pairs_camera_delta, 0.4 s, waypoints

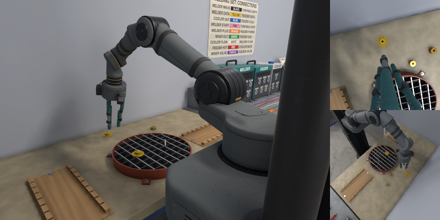R -236 62 998, -14 88 46, 33 -39 86, 36. Base. Camera 440, -1 -95 -30

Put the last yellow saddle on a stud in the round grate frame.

position x=-37 y=+6 z=+56 rotation rx=+2.0 ry=-0.2 rz=+0.7 grip=-1 | base forward=+0 left=-1 turn_left=+0.0
